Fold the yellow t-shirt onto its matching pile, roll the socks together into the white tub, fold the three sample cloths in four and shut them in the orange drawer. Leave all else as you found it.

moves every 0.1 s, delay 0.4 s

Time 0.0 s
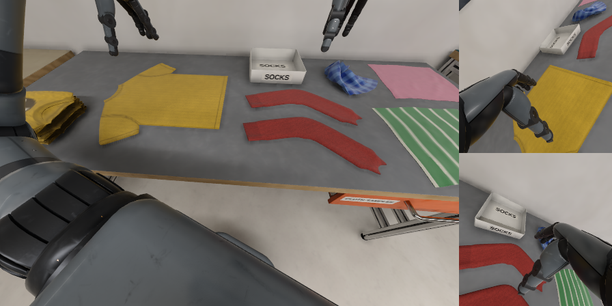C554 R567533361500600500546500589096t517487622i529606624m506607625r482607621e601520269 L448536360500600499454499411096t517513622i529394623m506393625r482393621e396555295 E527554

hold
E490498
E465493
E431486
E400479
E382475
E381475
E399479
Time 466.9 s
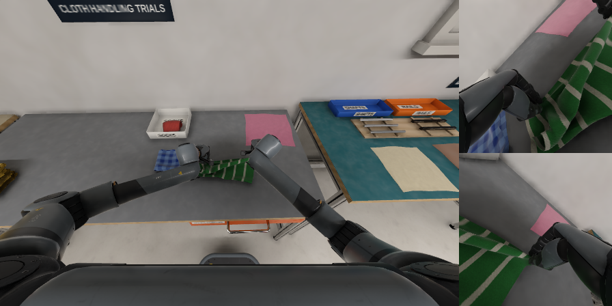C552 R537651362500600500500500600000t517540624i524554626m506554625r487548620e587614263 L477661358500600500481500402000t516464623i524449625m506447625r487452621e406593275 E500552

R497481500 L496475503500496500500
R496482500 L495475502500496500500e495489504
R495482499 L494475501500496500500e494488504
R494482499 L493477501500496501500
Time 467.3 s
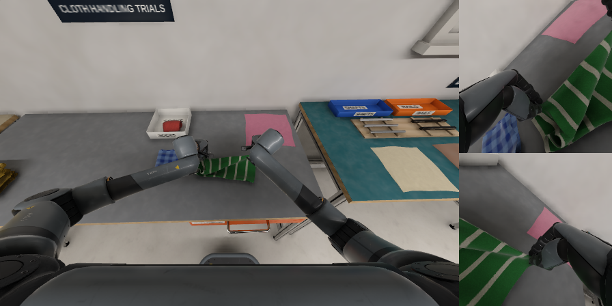C552 R537643362500600500499500600000t517540624i524554626m506554625r487548620e587614264 L476651359500600500487500401000t516463623i524449625m506448624r487452621e404591276 E500552

R494483500 L494479502500496500500
R494485500 L494481502500497500500
R495488499 L494484502499497500500
R496491499 L496488501
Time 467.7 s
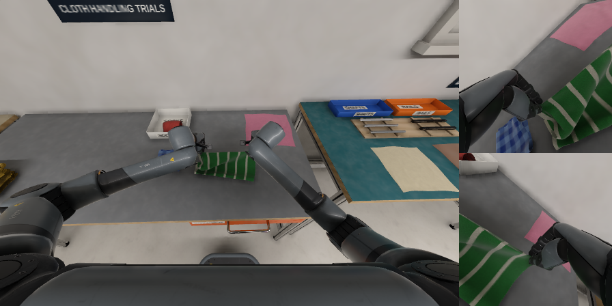C552 R535635362500600500500500600000t517540624i524554626m506554625r487548620e587613267 L473640360500600500492500400000t516463623i524449625m506448624r487452621e402586277 E500552

L498494500
L500499500500500501500
L500500500
hold
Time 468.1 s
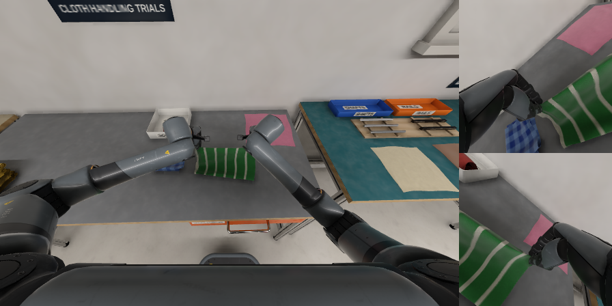C552 R533629362500600500500500600000t517540624i524554626m506554625r487548620e585612269 L471632361500600499497499400000t516463623i524449625m506448624r487452621e401583278 E500552

hold
L500500500
hold
hold
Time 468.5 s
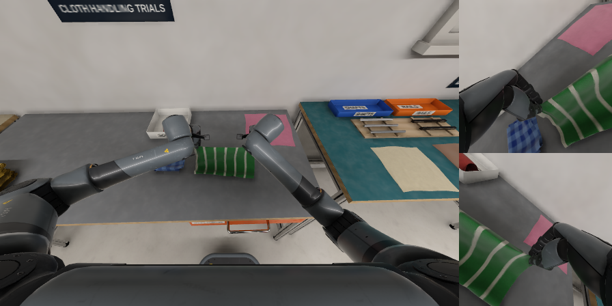C552 R533629362500600500500500600000t517540624i524554626m506554625r487548620e585612270 L471631361499600499498499400000t516463623i524449625m506448624r487452621e400583278 E500552

R498494497502500500500 L498495497502499500500
R496489494503500500500 L496489494504499499500
R494485492504500500500 L493484492505499499500
R493482491505500500500 L493482491505499500500
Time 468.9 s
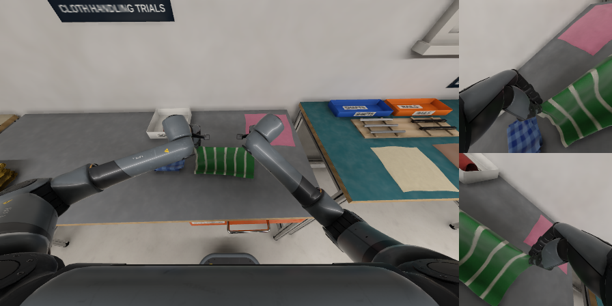C552 R533629362500600500500500600000t517540624i524554626m506554625r487548620e585612270 L471631361499600499498499400000t516463623i524449625m506448624r487452621e401583278 E500552

R493480490505500500500 L492480491505499500500
R493478491505500500500 L492479491505499500500e488489490
R492477491505500500500 L492478491505499500500e488487490
R491476492506500500500 L492476492506499500500
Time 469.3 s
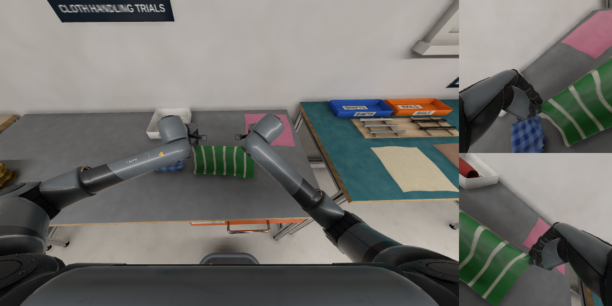C552 R531624360500600505500495600000t517540624i524554626m506554625r487548620e585612269 L469626359500600505499505400000t516463623i524449625m506448624r487452621e398582275 E500552

R491476492506500500500e500497505 L491476492505500500500
R491475493505500500500 L491476492505500500500
R492475494504500500500 L492476493505500500500
R492477494504499500500 L492477494504500500500
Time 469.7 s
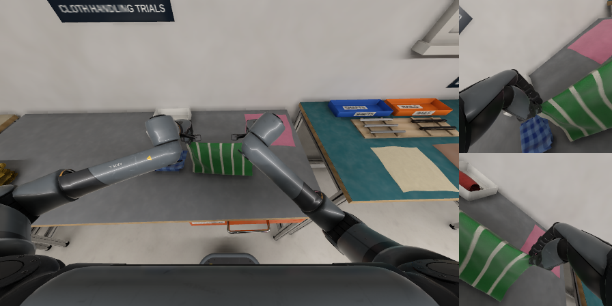C552 R527615356500599513500487599000t517540624i524554626m506554625r487548620e584613269 L465617355500599513501513401000t516463623i524449625m506448624r487452621e393578271 E500552

R493479495504500500500 L493479495504500500500
R494480496503500500500 L494481496503500501500
R495483497503500500500 L495483497502500501500
R496486498 L496485498502500500500
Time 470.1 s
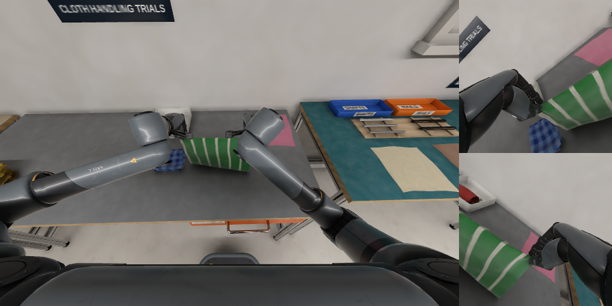C552 R524604353500598520499480598000t517540624i524553626m506554625r487548620e583611271 L461607353500598521501521402000t516463623i524449625m506448624r487452621e388573266 E500552

R497491499501500500500 L497492499
hold
hold
hold
